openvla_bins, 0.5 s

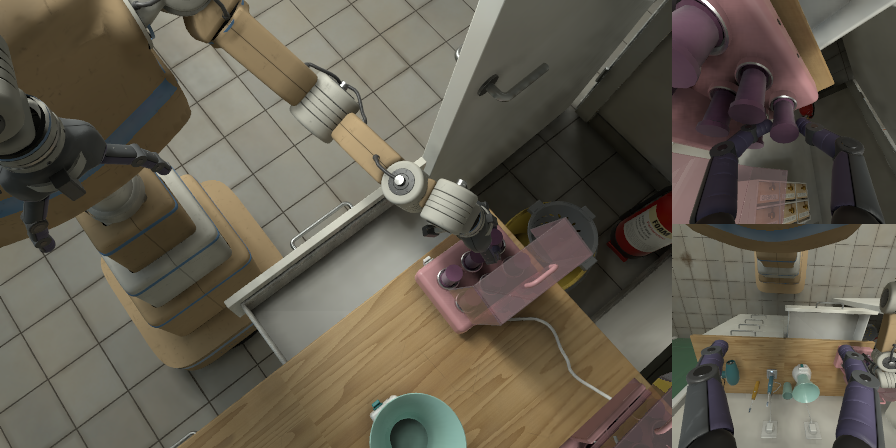R -255 -23 584, 0 31 95, 79 -58 19, 126, tips 0 -74 146, 0 74 147. L 293 26 985, 53 22 82, -7 -95 30, 25, tips 0 21 146, 0 -20 146. Camera 1193, 0 -31 -95

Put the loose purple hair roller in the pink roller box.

128 128 128 128 128 128 255 128 128 128 128 128 128 139 128 132 126 91 140 21 128 128 128 128 128 128
